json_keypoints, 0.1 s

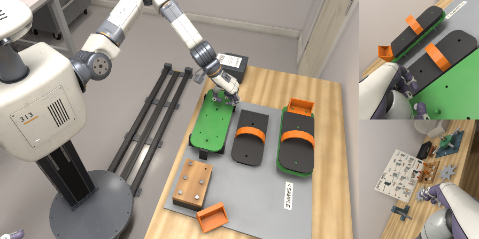R 484 -256 328, 64 74 -20, 69 -67 -29, 96, tips 15 -12 123, 21 106 124, 4 106 125, -13 107 122, -28 104 102. L 427 529 106, 0 1 -100, -94 -34 0, 12, tips 18 -28 106, 18 -66 107, 6 -43 73, -10 -40 64, -21 -38 57. Base. Camera 788 -139 880, -43 48 -76, 75 66 -1
{"right": {"points": [407.2, -345.1, 351.9, 443.9, -217.2, 344.9, 523.5, -294.5, 310.9], "thumb": [14.9, -12.0, 123.1], "index": [21.1, 105.6, 124.2], "middle": [3.9, 106.3, 125.3], "ring": [-12.6, 106.7, 121.6], "little": [-28.2, 104.4, 102.2]}, "left": {"points": [426.7, 528.0, 225.9, 411.9, 523.3, 105.8, 441.8, 534.2, 105.9], "thumb": [17.9, -27.9, 106.2], "index": [17.7, -66.0, 107.4], "middle": [6.5, -43.5, 72.8], "ring": [-10.2, -40.1, 63.8], "little": [-21.0, -38.5, 57.1]}, "base": [0.0, 0.0, 0.000]}

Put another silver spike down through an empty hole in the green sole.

{"right": {"points": [407.9, -344.7, 351.9, 444.6, -216.8, 344.7, 524.1, -294.1, 310.7]}, "left": {"points": [439.5, 473.8, 225.0, 423.6, 469.9, 105.0, 454.4, 478.0, 104.9], "thumb": [17.9, -27.2, 106.7], "middle": [6.5, -43.7, 74.0], "ring": [-10.2, -40.0, 65.2], "little": [-21.1, -38.8, 58.1]}, "base": [-0.1, 0.1, 0.000]}
